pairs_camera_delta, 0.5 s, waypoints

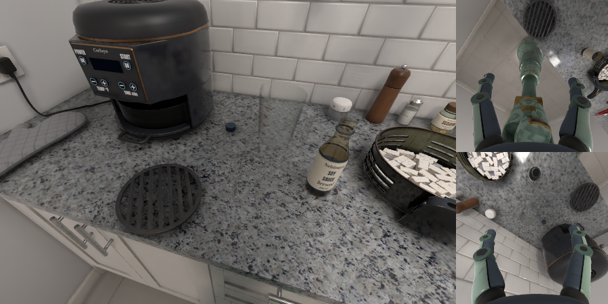R 193 -309 216, -3 74 67, -88 30 -37, 83, tips 0 -50 96, 0 49 97. L -131 -161 65, 0 74 67, 88 -32 36, 83, tips 0 50 96, 0 -49 97. Camera 1282, 0 -74 -67

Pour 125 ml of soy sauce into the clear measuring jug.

R: position x=+21 y=+89 z=+14 rotation rx=+0.1 ry=-5.4 rz=+18.4 | L: position x=+1 y=+0 z=+1 rotation rx=+0.1 ry=+0.0 rz=+0.0
